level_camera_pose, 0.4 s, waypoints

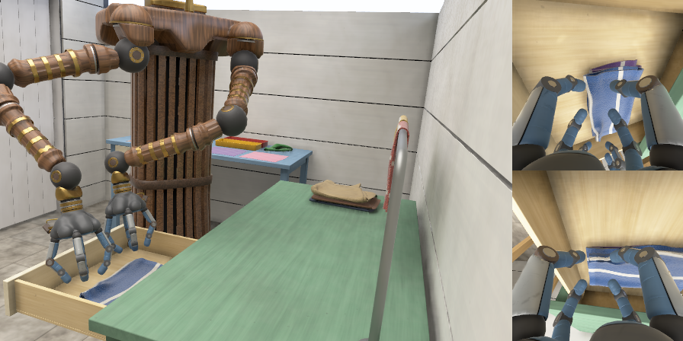R -451 572 1060, 26 94 -24, 89 -14 42, 69, tips 0 -44 179, 44 0 179, 0 44 179, -45 0 179. L -376 573 1276, 26 94 -23, 89 -14 42, 69, tips 0 44 179, 44 0 179, 0 -44 179, -44 0 179. Base. Camera 1343, 2 22 98, 100 -7 0
R387643515526594476589486542069t500500500i500500500m500500500r500500500 L406643569526594477589486542069t500500500i500500500m500500500r500500500 B500500500

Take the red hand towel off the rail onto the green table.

R402609510504600496590498543069 L421609564504600497590498542070m500499500r499500500
